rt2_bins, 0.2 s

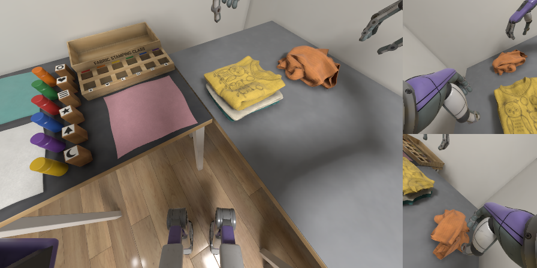R 583 -477 156, 22 -1 -98, 84 51 18, 40, tips 15 19 124, 21 74 125, 4 74 125, -12 75 122. L 625 -61 214, 10 -9 -99, -76 63 -14, 50, tips 15 -14 124, 21 -79 125, 4 -79 125, -13 -80 122. Base. Head 0 62. Camera 188 0 362, 47 0 -88, 0 -100 0

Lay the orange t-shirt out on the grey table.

0 143 117 117 126 125 119 148 128 128 128 128 128 128 128 128 128 128 128 128 128 128 128 128 128 128 122 128 128 128 128 128 128 128 128 128 128 128 128 128 128 128 128 128
